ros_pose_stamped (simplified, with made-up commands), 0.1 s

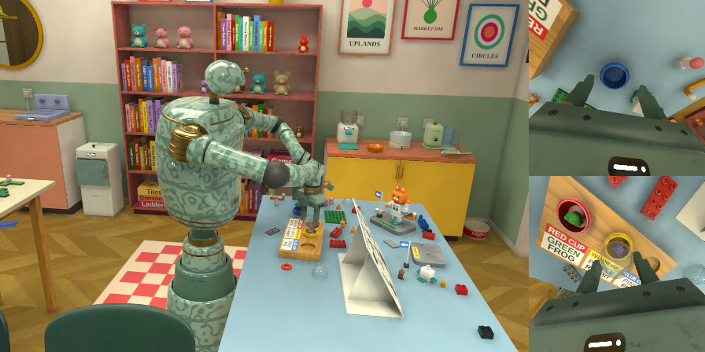R 441 54 878, -1 0 -100, 81 -59 -1, 57. L 343 314 847, 0 1 -100, -63 78 1, 77. Base. Camera 684 -1468 1590, -26 91 -33, 96 28 2
right_pose: {position: {x: 0.4408, y: 0.0537, z: 0.8776}, orientation: {x: -0.891, y: -0.453, z: 0.004, w: 0.002}}
right_gripper: {position: 0.0565}
left_pose: {position: {x: 0.3429, y: 0.3142, z: 0.8466}, orientation: {x: -0.334, y: 0.943, z: 0.004, w: 0.002}}
left_gripper: {position: 0.0768}
base: {forward: 0.0000, left: 0.0000, turn_left: 0.000}

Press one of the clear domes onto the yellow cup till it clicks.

right_pose: {position: {x: 0.4468, y: 0.0561, z: 0.8773}, orientation: {x: -0.891, y: -0.453, z: 0.000, w: 0.001}}
right_gripper: {position: 0.0517}
left_pose: {position: {x: 0.3426, y: 0.3139, z: 0.8468}, orientation: {x: -0.334, y: 0.943, z: 0.004, w: 0.002}}
base: {forward: 0.0001, left: -0.0002, turn_left: 0.000}
